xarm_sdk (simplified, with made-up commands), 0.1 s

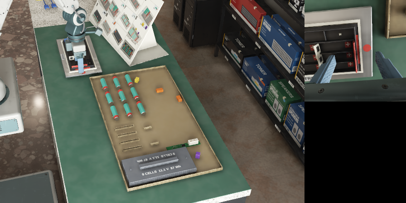R 419 167 38, 0 -1 -100, -1 -100 1, 75. Base. Camera 219 -1300 1105, 25 71 -65, 95 -30 4
arm.set_servo_cartesian([419.2, 166.8, 37.8, 179.7, -0.3, -0.6])
arm.set_gripper_position(578)
base.move(0.0, 0.0, 0.0)

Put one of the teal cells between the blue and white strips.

arm.set_servo_cartesian([423.9, 158.7, 53.7, 179.7, -0.4, -0.6])
base.move(0.1, 0.0, 0.0)
